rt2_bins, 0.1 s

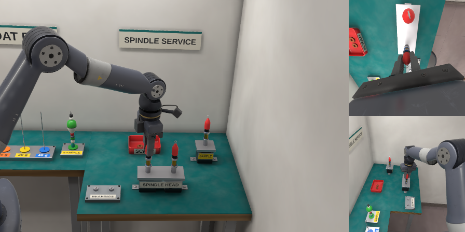R 581 80 151, -1 0 -100, 2 -100 0, 19. Base. Camera 186 -1042 921, 34 81 -48, 93 -36 6

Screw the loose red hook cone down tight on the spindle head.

0 128 128 128 128 128 85 255 128 128 128
